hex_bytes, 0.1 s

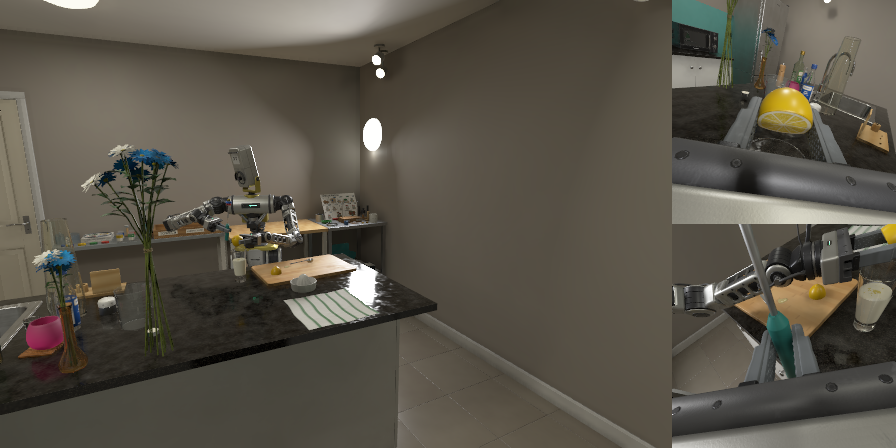R -605 391 1952, 91 37 -20, -22 0 -98, 19. L -495 401 1718, -48 -10 -87, -88 0 48, 49. Base. Camera 608, 0 18 98, 100 1 0

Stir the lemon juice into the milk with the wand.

800800800800800800FFF800800800800800800A32800800800
